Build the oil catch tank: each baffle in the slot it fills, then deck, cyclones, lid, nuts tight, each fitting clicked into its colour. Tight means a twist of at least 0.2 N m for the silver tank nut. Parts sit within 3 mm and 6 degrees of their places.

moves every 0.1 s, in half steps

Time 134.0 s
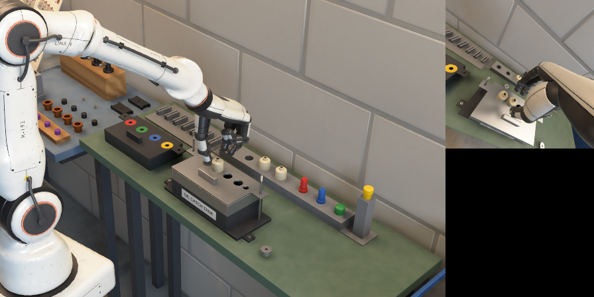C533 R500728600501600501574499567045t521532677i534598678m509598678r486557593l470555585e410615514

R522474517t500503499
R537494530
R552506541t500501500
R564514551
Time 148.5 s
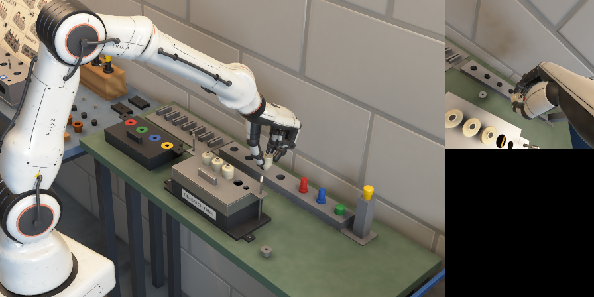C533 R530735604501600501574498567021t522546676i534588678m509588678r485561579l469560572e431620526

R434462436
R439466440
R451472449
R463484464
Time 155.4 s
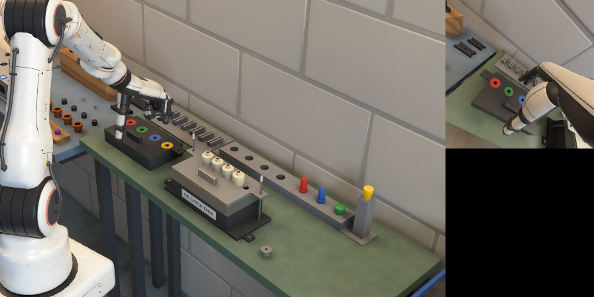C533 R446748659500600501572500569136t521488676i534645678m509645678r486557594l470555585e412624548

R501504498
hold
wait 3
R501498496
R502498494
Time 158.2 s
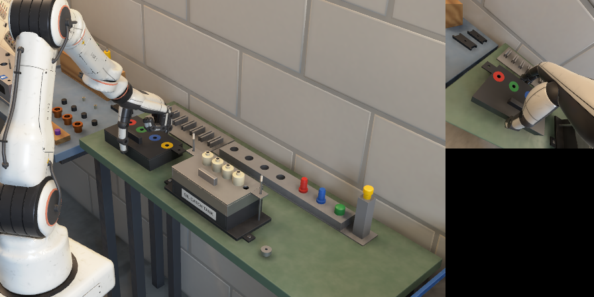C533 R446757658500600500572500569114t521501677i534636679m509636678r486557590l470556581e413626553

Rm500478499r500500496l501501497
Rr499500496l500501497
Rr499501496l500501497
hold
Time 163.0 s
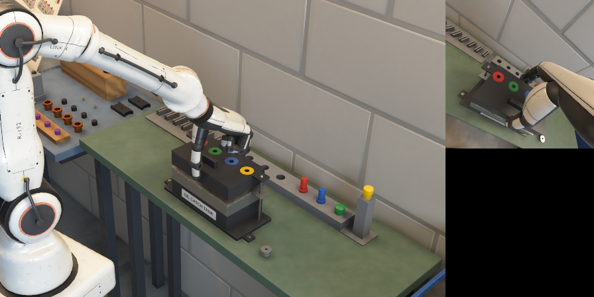C533 R499732593499600501574500567114t521501677i534636679m509636678r486560580l469559573e409615512

hold
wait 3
R498494499
R498494501i498480501r499501499
hold
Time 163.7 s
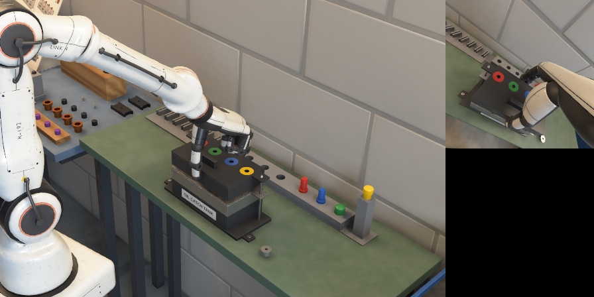C533 R499732593499600502574500567114t521501677i534636679m509636678r486560579l469559573e409615512

hold
hold
R499500498
R499510498t501531500i499485502m500483499
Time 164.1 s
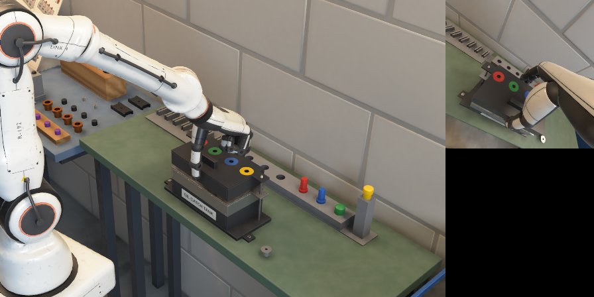C533 R499733593499600502574500567114t521501677i533636678m509636678r485561579l469559573e409615512

R499508498t500510501i500495501m500494500
R501500498t500499500i500501500m500501500
Rt500499500i500501500m500501500
Rt500499500i500502500m500502500
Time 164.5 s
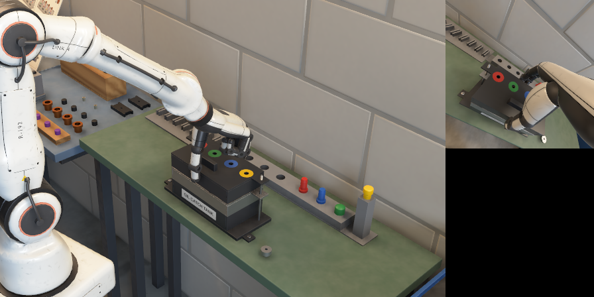C533 R499734593499600502574500567119t521498677i534637678m509637678r485561579l469559573e410615513

Rt500499500i500502500m500502500
R498500499t500494500i500505500m500506500r500499502l500499502
Rt500491500i500507500m500507500r501496504l500500504
Ri500504500r500498508l500499505
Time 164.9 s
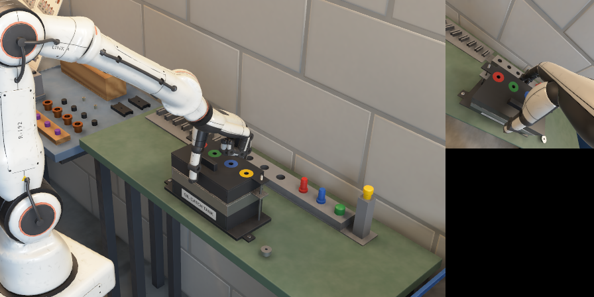C533 R499734593499600502574500567134t521490677i534645678m509644678r486558583l468559576e409615513

Rr500499506l502496506
Rr500500504l502496505
Rr500500503l501498504
Rr500500503l500501504
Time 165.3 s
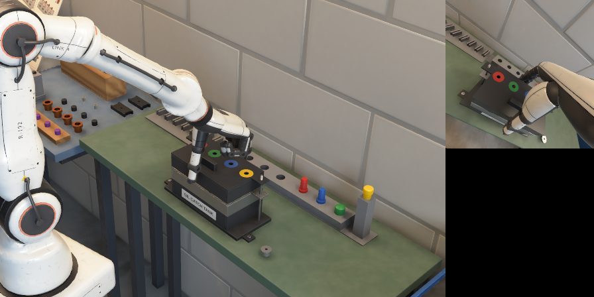C533 R499734593499600502574500567136t521488676i534644678m509645678r486557589l470555582e410615513

Rr500500503l500500502
Rr500500503l500500502
Rr500500503
hold
hold
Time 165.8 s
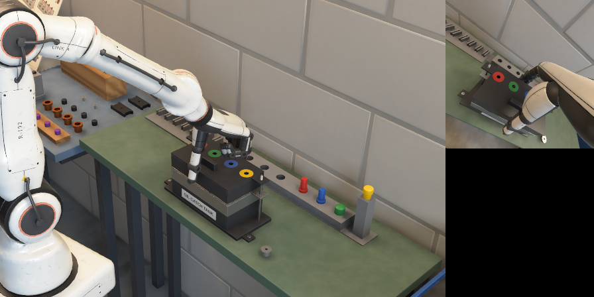C533 R499734593499600502574500567136t521488676i534644678m509645678r486557593l469555584e410615513

R501488498i500501500
R501474498
R501450498
R506434495t500503501i500500499m500498500
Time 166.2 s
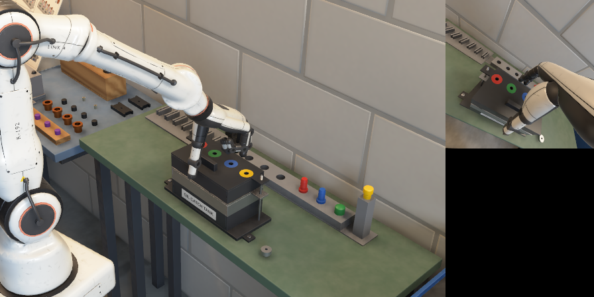C533 R499728593499600502574500567135t521488676i534643679m509645678r486557594l469555584e407615511

R516434488t500509500i500495499m500492500
R529446480500500500500t500511500i500493499m500488500
R548464466i500494499m500488500
R564478455i500492499m500488500
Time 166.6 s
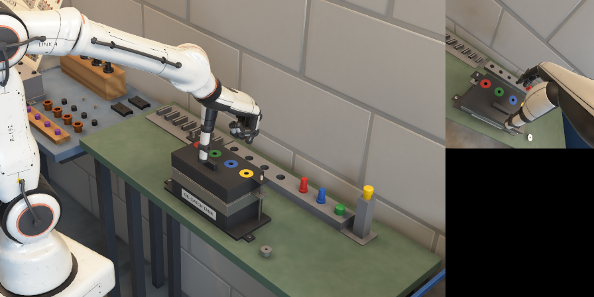C533 R504717590499600502574499567115t521499679i534636678m509635678r486557594l469555584e404615509

R574490441t500503499i500489500m500488500
R575498431498500499500t500509500i500489500m500488500
R565500417t500511500i500488500m500488500
R551500407499502498500t500510500i500489500m500488500
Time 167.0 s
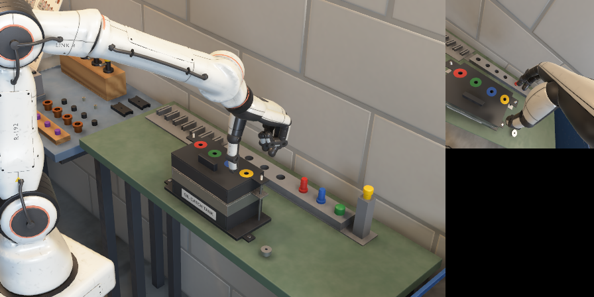C533 R521716574499600502574500568090t521508677i533621678m509617678r486557594l469555584e411615512

R535502400t500509500i500489500m500488500
R519506401t500510500i500488500m500488500
R509520415496500499500t500509500i500488500m500488500
R506536433t500510500i500488500m500495500
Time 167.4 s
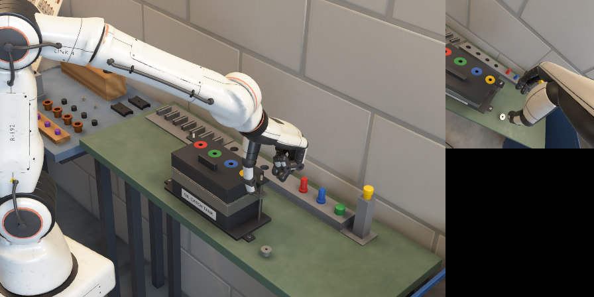C533 R527718553500600502574499567062t521520677i533606678m509602678r486557594l469555584e412615511

R503552455t500510500i500494500m500495500
R502562473t500511500i500494500
R500570485t500501500i500498500m500499500
R499570496t501509498i500493499m500494498r500500499l501500499
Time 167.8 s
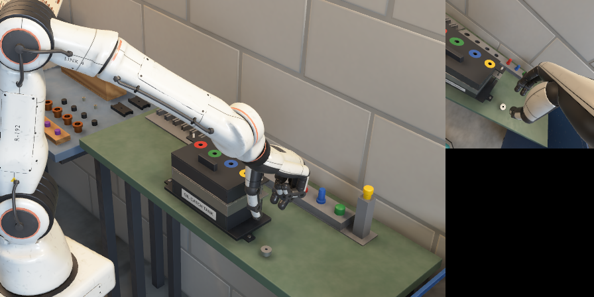C533 R528729547500600501574500567045t521531677i533597678m509597678r486557594l469555584e418616511

R498570499t500503500i500499500m500499500r500500501l501500500
R498570499t500505500
R496570499t500506499i500498499m500498499r500500499
R496564499t500502500i500501500m500501500r499500500
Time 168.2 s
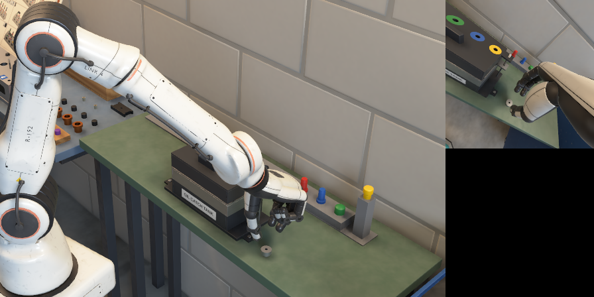C533 R528746546499600501574500567037t522537676i533595678m509595678r486557594l470555584e428617512

R498548501
R498530501r500500501
R498514499
R498504499
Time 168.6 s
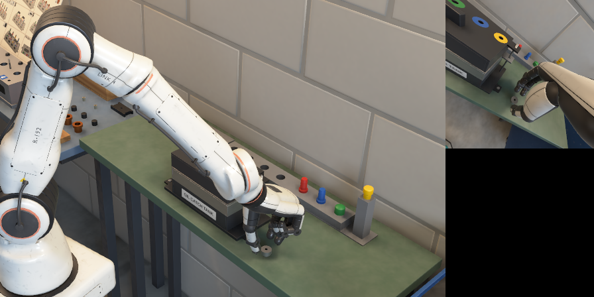C533 R528754546500600501574500567038t521537677i533596678m509596678r486557594l470555584e433619512

hold
hold
hold
R500506500
R500512500
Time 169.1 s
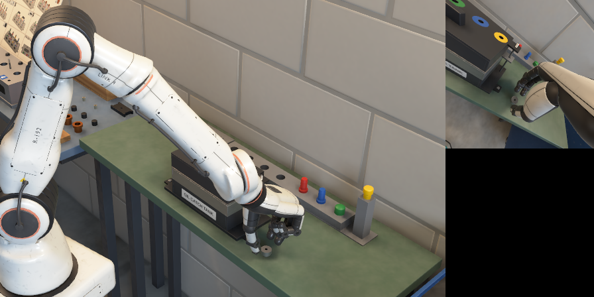C533 R528755546500600501574500567038t521537677i533596678m509596678r486557594l470555584e433619512

R500518500
R500520500
R500520500
R500514500
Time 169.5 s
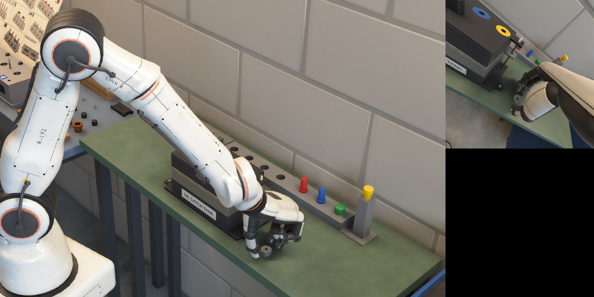C533 R528759546500600501574500567038t521537677i533596678m509596678r486557594l470555584e437620513

hold
R498500501
hold
Rt500503500i500497500m500497500
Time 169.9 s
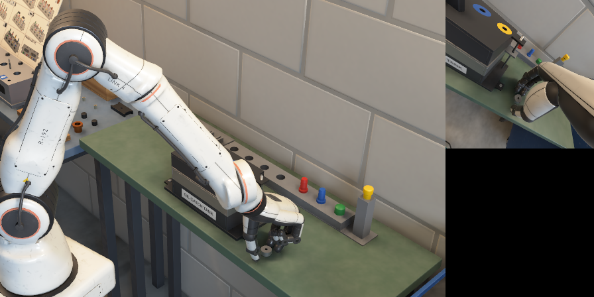C533 R528760546500600501574500567038t521537677i533596678m509596678r486557594l470555584e437621513

Rt500509500i500491500m500492500
Rt500512500i500488500m500488500
Rt500508500i500492500m500493500
Rt500506498i500497499m500497499r500500499l500500499
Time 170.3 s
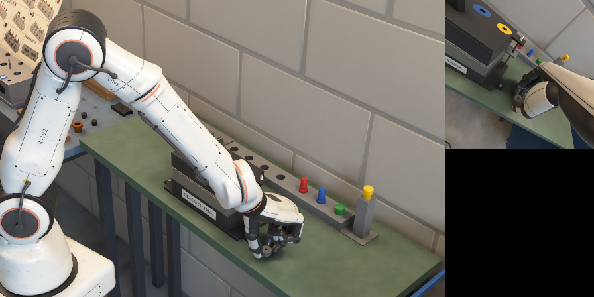C533 R528760546500600501574500567019t521546677i534586679m509586678r486557594l470555584e437621513

Rt501514495i499494497m500495497r500500496l500501497
Rt502523492i498490496m499491495l501500496
Ri498489496m499490495r500500496l501501496
Rt501517494i498491497m500491496r500500496l501501496
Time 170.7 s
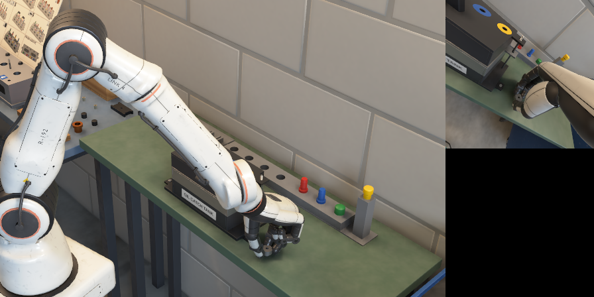C533 R528760546500600501574500567014t523550675i534585677m508586677r486557590l470556581e437621513

Rt500511497i498493498m500493498r500500496
R498500499r500501496l500501497
Rm500493497r500501496l500501497
Rt499513496i499493498r500501496l500501497
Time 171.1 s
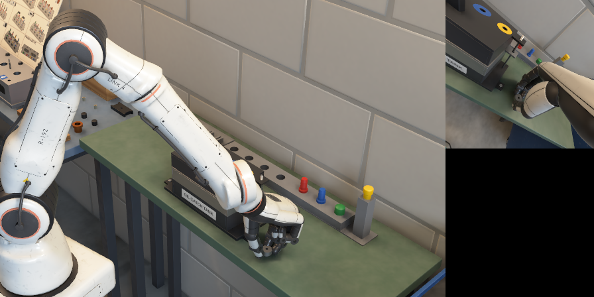C533 R528760546500600501574499567015t523549676i533585677m508585677r486558585l470558576e438621513

hold
Rr499501497l500501497
R500496500
R500486500
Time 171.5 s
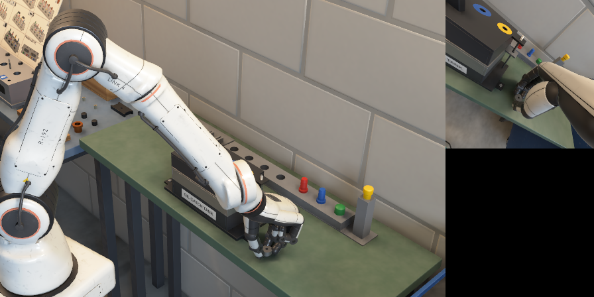C533 R528760546500600501574500567015t522549676i534585677m508585677r486559581l469559573e437621513

R498474499r500502499l500501499
R498456499
R499442502
R500436506t499514495r499501499
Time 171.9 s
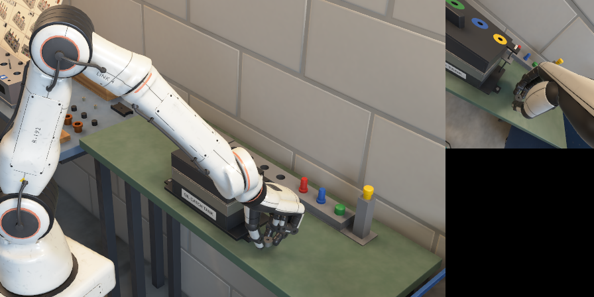C533 R528753546500600501574499567015t522549676i534585677m508585677r486560580l469560572e431618512

R498436512t499517495i498491498m500492497
R498436520500500500500t499519494i498490497m500491496
R496434532t500520493i498489496m500490496
R494430548501500498500r500501500
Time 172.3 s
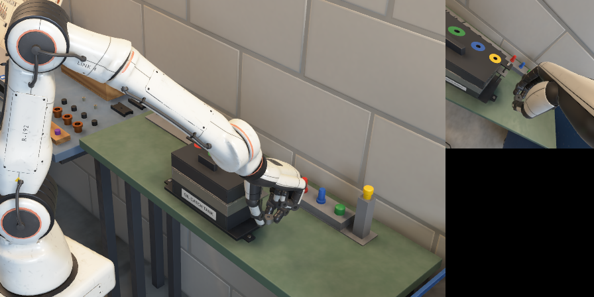C533 R528738551501600501574499567014t522550676i534584678m508586677r485561579l468560572e422616512

R492426567i498490496
R491428577502500499500
R493432577
R494444567502500499500
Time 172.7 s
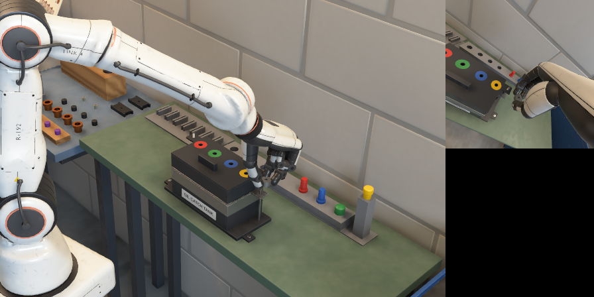C533 R526722567502600501574498567014t522550675i534584677m508586677r485561579l468560572e414615512

R494458553
R494484534
R497506518
R498522508
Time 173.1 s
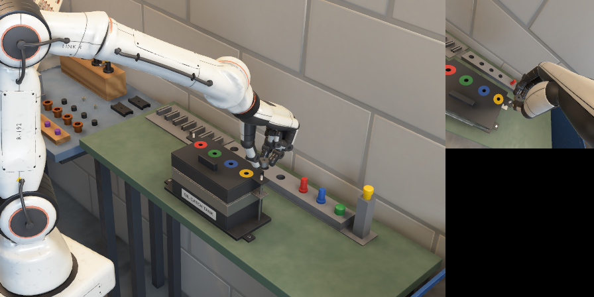C533 R525718575503600501574497567014t522550675i534584677m508586677r485561579l468560572e414615513

R499524502t499512496i498493498m500493497r500500499
R499516498
R499506498502500499500
hold
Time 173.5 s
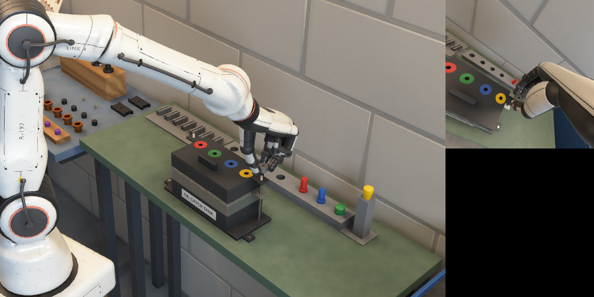C533 R525722575503600502574496567015t521549676i534585678m508586677r486561579l469560572e415615514

hold
R498504499
R496510499
R496514499
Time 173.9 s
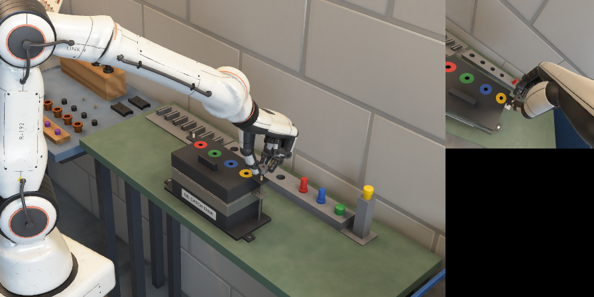C533 R525723575503600503574496567015t521549676i533585678m508586677r486561579l469560572e415615514

R496514499502500501500
R496514499
R498512499
hold
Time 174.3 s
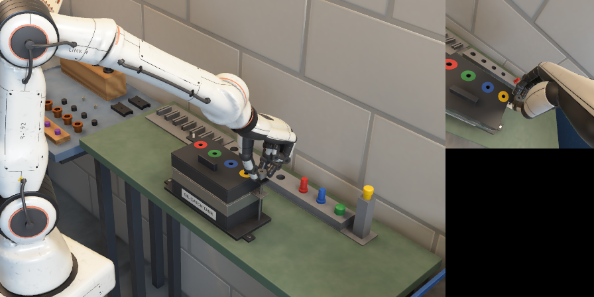C533 R525726575503600503574496567015t521549676i533585678m508586677r486561579l469560572e417615514

hold
hold
R502500501t499509497i499495498m500495498
R507500504498498501500t500503499i500498499m500498499
R514498510495498503500t501500500i500501500m500501500
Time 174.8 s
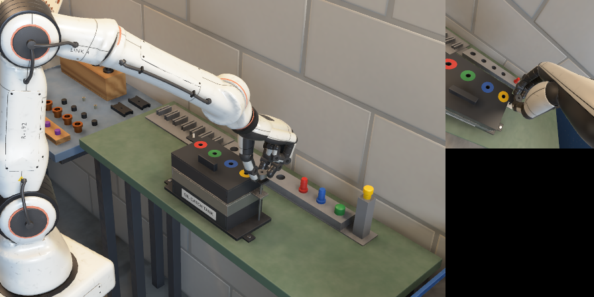C533 R525726576502600503574497567016t521547676i534584677m508585677r486561579l469560572e418616514

R516498515494500505500t500500499i500502501m500502501
R509500526t500502499i500504501m500504501
R502500536t500505499i500504500m500504500
R511500539t501506499i500506500m500505500r500499502l500499502
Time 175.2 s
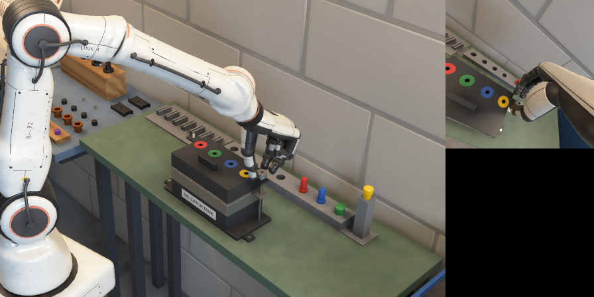C533 R526726580499600500574501567030t521536677i533587678m508588677r486561579l469560572e421616517

R527500533t500506498i500505500l501496504
R540498514t498506498m501503500r500497509l501498506
R542498492i500502500r500498506l502497505
R533498468t494501500m501501500r500496506l501499507
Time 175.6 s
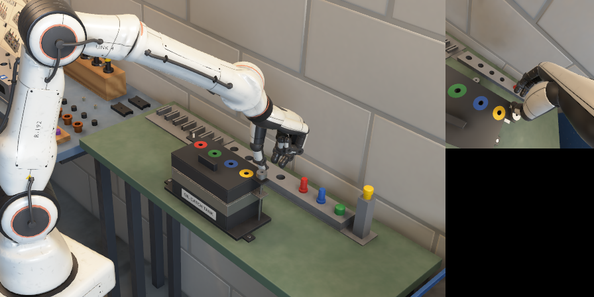C533 R533726584499600500574501567026t526545675i533592678m509593677r486558587l469556578e427618519

R515500457t493497501r500498505
R490500457t494494501l500501504
R470502468t497491502l501500503
R460500488t500492502r500501502
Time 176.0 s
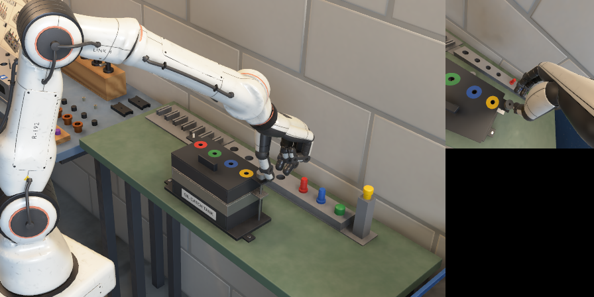C533 R533726576500600501574500567028t517544675i533593678m509593677r486556591l470556583e425617517

R460500509t502493502r500501502
R469498526t504497501
R485498537t506501500
R505500539t507504499
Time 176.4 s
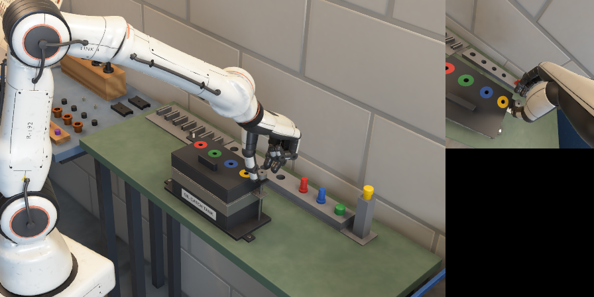C533 R526726580500600500574500567040t518532678i533593678m509593677r486557593l470555585e421616517

R524500532t505508499
R538498514t502510498
R542498492t498510498
R534498471t494508499
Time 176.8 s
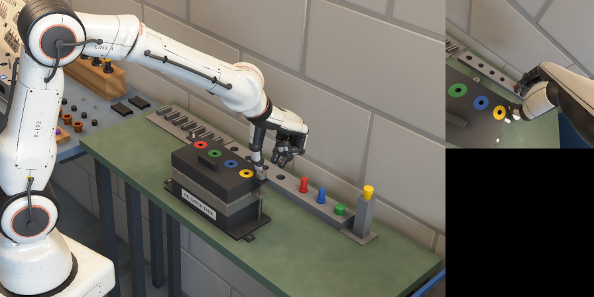C533 R532726584499600500574500567029t530542676i533593678m509593677r486557593l470555585e427618519

R517498457t491501500
R490500457t492496501
R471502466t494492502
R460502488t498489502
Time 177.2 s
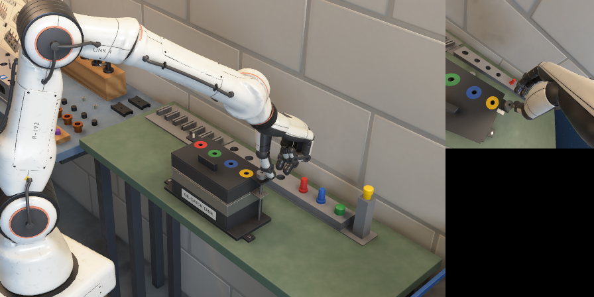C533 R533726576500600501574499567024t518548675i533593678m509593677r486557593l470555585e425617517

R458502508t501489502
R467500527t504492502
R482498538t507497501
R505500539t508502500
